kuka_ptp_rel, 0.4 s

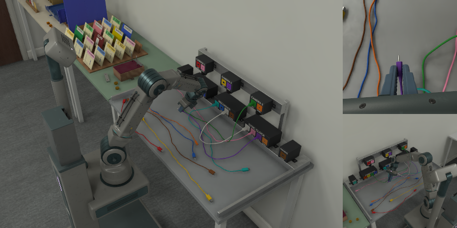R joints 21 27 30 102 19 61 -110, 521 126 60, -14 48 -87, 96 29 0, 9. Torso joints 330. Base. Camera -367 -1210 1279, 41 67 -62, 84 -54 -2

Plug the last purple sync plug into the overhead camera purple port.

PTP_REL {A1 1.91, A2 -6.94, A3 -1.90, A4 2.11, A5 5.27, A6 -2.00, A7 9.98}
GRIP(0.1)
